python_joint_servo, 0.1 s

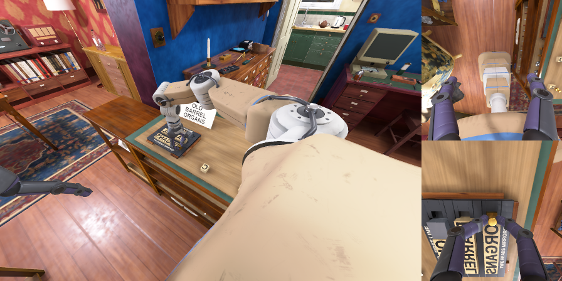R joints 85 33 -110 46 -69 11 19, 479 -420 49, 0 0 -100, 4 100 0, 10, tips 0 -13 146, 0 13 147. L joints 132 -5 -102 84 -78 42 -91, 346 30 339, 0 0 -100, 0 -100 0, 126, tips 0 75 146, 0 -74 147. Torso joints 541. Base. Head -58 45. Camera 63 -71 613, 37 -60 -71, -85 -53 0
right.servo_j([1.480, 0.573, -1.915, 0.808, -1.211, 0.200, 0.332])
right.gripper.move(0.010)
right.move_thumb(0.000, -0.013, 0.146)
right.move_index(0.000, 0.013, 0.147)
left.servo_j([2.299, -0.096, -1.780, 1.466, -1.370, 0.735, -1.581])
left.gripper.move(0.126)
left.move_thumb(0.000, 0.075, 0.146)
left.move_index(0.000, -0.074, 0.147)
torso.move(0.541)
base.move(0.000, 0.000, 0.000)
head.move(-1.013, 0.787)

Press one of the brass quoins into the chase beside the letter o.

right.servo_j([1.482, 0.576, -1.914, 0.811, -1.214, 0.199, 0.333])
right.gripper.move(0.000)
right.move_thumb(0.000, -0.008, 0.144)
right.move_index(0.000, 0.005, 0.144)
